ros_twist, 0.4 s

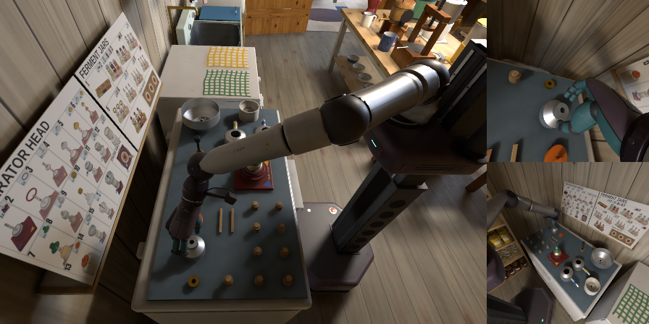R 684 296 95, 1 2 -100, 45 89 2, 52, tips 15 13 124, 23 80 125, 6 80 126, -10 40 66, -22 39 60. Base. Camera 562 585 801, -4 -64 -77, -100 1 4

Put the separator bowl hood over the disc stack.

twist: {linear: {x: 0.000, y: 0.000, z: -0.040}, angular: {x: 0.00, y: 0.00, z: 0.00}}
gripper: {position: 0.052}
thumb: {thumb_x: 0.000, thumb_y: 0.000, thumb_z: 0.000}
index: {index_x: 0.000, index_y: 0.000, index_z: 0.000}
middle: {middle_x: 0.000, middle_y: 0.000, middle_z: 0.000}
ring: {ring_x: 0.000, ring_y: 0.000, ring_z: 0.000}
little: {little_x: 0.000, little_y: 0.000, little_z: 0.000}
cmd_vel: {linear: {x: 0.000, y: 0.000}, angular: {z: 0.000}}
